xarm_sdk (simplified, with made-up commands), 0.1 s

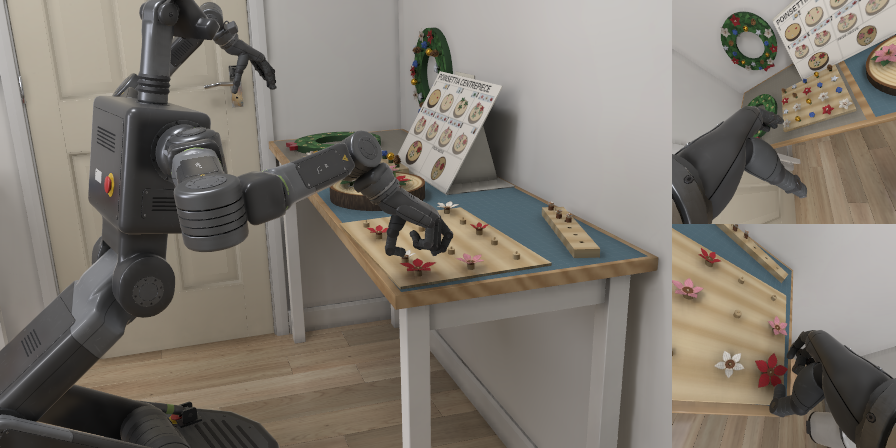R 358 -510 43, 0 0 -100, 82 -57 0, 27, tips 16 18 107, 16 76 108, 6 43 74, -10 41 66, -22 39 60. L 476 394 265, 0 0 -100, -100 0 0, 96, tips 15 12 123, 21 -106 124, 4 -106 125, -13 -107 122, -28 -104 102. Base. Camera -377 -1479 501, 48 82 -30, 85 -52 -5
right.set_servo_cartesian([357.8, -510.1, 43.3, 179.9, 0.0, 55.4])
right.set_gripper_position(242)
right.move_thumb(15.9, 17.6, 106.5)
right.move_index(16.2, 76.5, 107.6)
right.move_middle(6.2, 43.5, 74.3)
right.move_ring(-9.7, 40.5, 65.9)
right.move_little(-21.5, 38.9, 59.8)
left.set_servo_cartesian([476.5, 393.8, 265.0, 179.9, -0.1, -89.9])
left.set_gripper_position(850)
left.move_thumb(15.1, 12.0, 123.1)
left.move_index(21.1, -105.7, 124.2)
left.move_middle(4.0, -106.2, 125.3)
left.move_ring(-12.5, -106.9, 121.5)
left.move_little(-28.1, -104.4, 102.2)
base.move(0.0, 0.0, 0.0)

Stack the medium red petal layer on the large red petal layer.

right.set_servo_cartesian([358.0, -510.2, 37.5, 179.9, 0.0, 55.4])
right.move_thumb(15.8, 17.4, 106.5)
right.move_index(15.7, 76.3, 107.5)
right.move_middle(6.2, 43.5, 74.4)
right.move_ring(-9.7, 40.7, 65.7)
right.move_little(-21.3, 38.9, 59.8)
left.set_servo_cartesian([476.5, 393.8, 264.9, 179.9, -0.1, -89.9])
base.move(0.1, 0.0, 0.0)
